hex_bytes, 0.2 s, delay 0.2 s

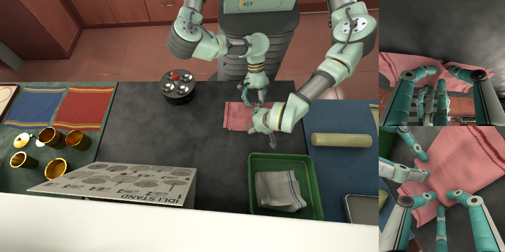R 199 732 446, 9 86 -50, -17 51 85, 26, tips 0 -22 147, 18 9 146, -19 9 146. L 187 731 360, -9 92 39, -76 19 -62, 27, tips 0 22 146, 18 -11 146, -18 -11 146. Base. Camera 751, -11 89 44, 99 12 0

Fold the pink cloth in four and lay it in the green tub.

80681B7FE800800800E8C8008297FE7DD7F77F381C7EC7FF817809803800800800E718007ED7FE7E081E80081D809801800800800
